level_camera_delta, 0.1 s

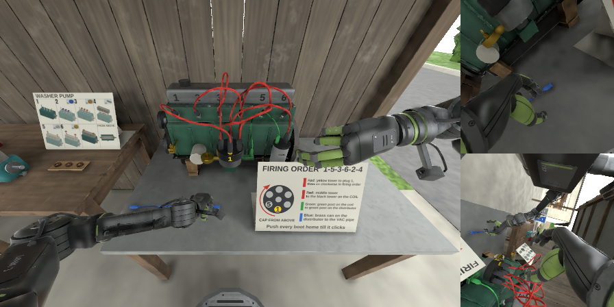R 191 230 279, -58 49 65, -75 -2 -66, 68, tips 15 5 125, 24 88 125, 6 88 125, -10 40 66, -22 39 59. L -96 606 320, 6 100 2, -11 3 -99, 40, tips 15 -18 124, 24 -74 126, 6 -73 125, -10 -40 66, -21 -39 59. Base. Head 0 41. Camera 678, 0 66 75, 100 0 0

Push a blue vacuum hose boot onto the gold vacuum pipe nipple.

R500500500500500500501i501500500m500501500r500500500l500500500 L501501536500500499489t500493500i500504500m500504500r500500499l500500500
